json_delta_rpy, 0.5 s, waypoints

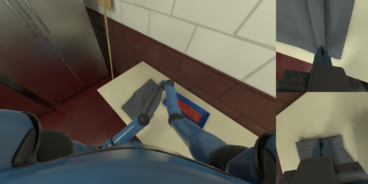R 725 -196 872, 56 9 -82, -59 -66 -47, 9. L 332 13 873, 23 13 -96, -64 -72 -25, 6. Base. Camera 102 5 1647, 56 4 -83, 8 -100 0

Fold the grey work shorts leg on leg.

{"right": {"position": {"x": -3.7, "y": -4.3, "z": -14.0}, "rotation": {"roll": 0.5, "pitch": 0.6, "yaw": 0.5}, "grip": 0.07}, "left": {"position": {"x": -11.1, "y": -12.9, "z": -20.0}, "rotation": {"roll": 3.2, "pitch": 2.7, "yaw": 1.1}}, "base": {"forward": -0.1, "left": -0.1, "turn_left": 0.0}}
